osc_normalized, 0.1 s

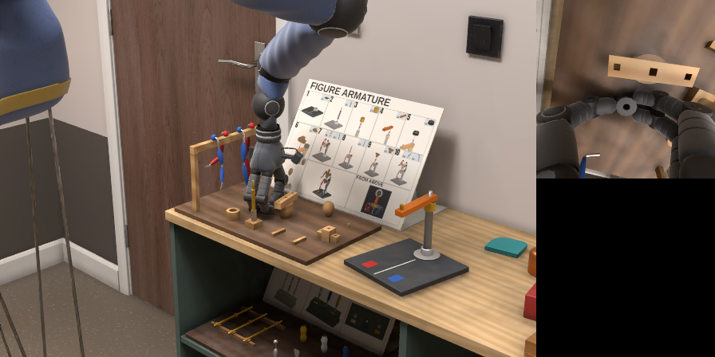R 778 -120 15, 0 1 -100, -98 -18 0, 22, tips 0 -24 158, 15 20 160, -15 21 160. Base. Camera -769 -1289 825, 75 56 -35, 60 -80 -1

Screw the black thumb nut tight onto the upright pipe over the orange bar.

[0.000, 0.000, 0.000, 0.000, 0.000, 0.000, 0.91, 0.000, 0.000, 0.000, 0.000, 0.000, 0.000, 0.000, 0.000, 0.000, 0.000, 0.000, 0.000]
